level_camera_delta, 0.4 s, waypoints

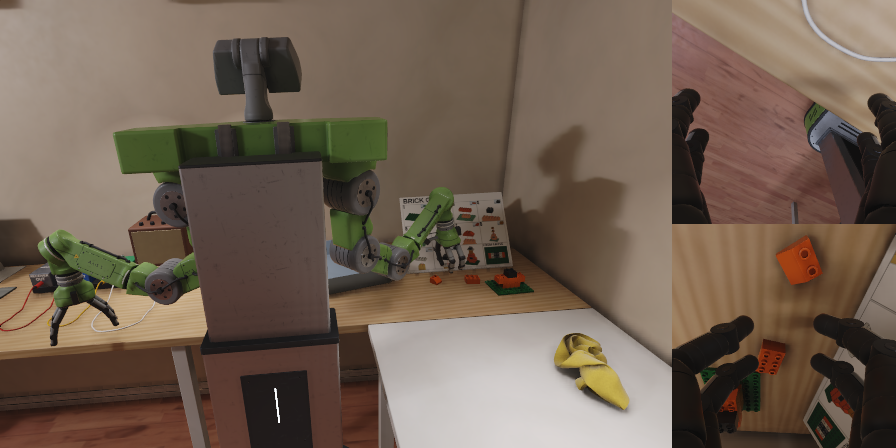R 391 599 1222, 20 98 5, -24 0 97, 46, tips 19 -31 146, 18 31 147, -18 31 146, -18 -31 146. L -743 609 910, 0 100 0, 82 0 58, 126, tips 18 74 147, 18 -74 147, -18 -74 147, -18 74 147. Base. Camera 673, -1 33 94, 100 4 0

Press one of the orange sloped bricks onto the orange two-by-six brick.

R457507513499585495501t500500500i500500500m500500500r500500500 L500500500500500500500 B500500500
